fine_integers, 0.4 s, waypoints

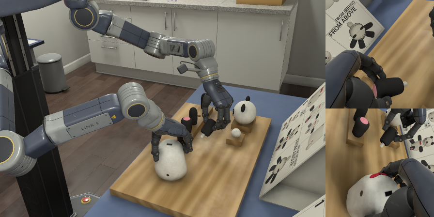R 531 -53 103, -2 -1 -100, 46 89 -2, 77, tips 16 5 125, 21 97 125, 4 97 125, -12 91 122, -28 92 108. L 598 133 107, -13 -9 -99, -90 42 8, 31, tips 15 -23 124, 23 -68 125, 5 -70 125, -10 -42 57, -22 -42 51. Base. Camera 861 -716 654, -40 78 -48, 90 44 -4
53071,-5266,10253,-7447,-30298,203,7704,1561,527,12479,2119,9743,12536,373,9718,12519,-1235,9107,12161,-2793,9230,10815,59763,13259,10719,16054,-25135,25,3107,1511,-2277,12416,2342,-6810,12500,544,-6958,12513,-1020,-4187,5669,-2176,-4156,5146,0,0,0

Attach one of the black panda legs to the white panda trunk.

52954,-5463,9528,-10616,-29206,156,6209,1562,3427,12179,2016,8059,12664,460,8439,12508,-1237,9088,12162,-2789,9233,10833,60584,6424,6751,12643,-22408,3605,1635,1725,-5084,11534,2184,-5537,12112,614,-5597,12009,-1046,-4185,5672,-2112,-4070,5212,4,-9,-2
